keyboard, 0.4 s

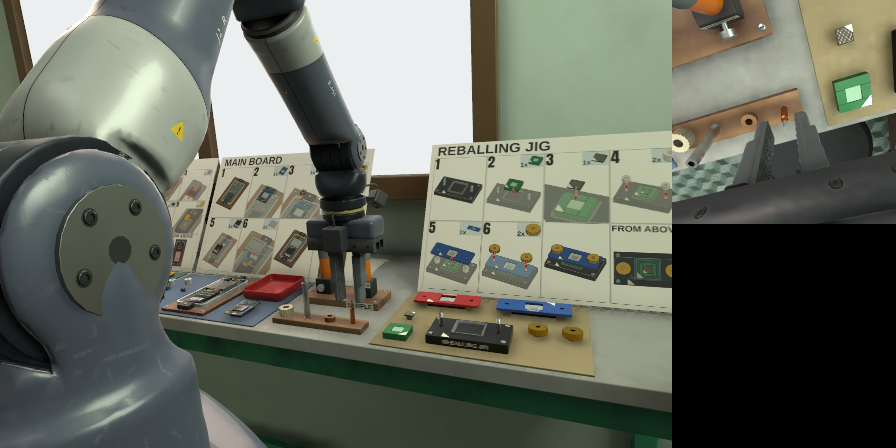R 2 253 680, 0 100 -1, 89 -1 -45, 23. Base. Camera 313, -2 20 98, 100 8 0

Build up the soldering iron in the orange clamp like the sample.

> f24
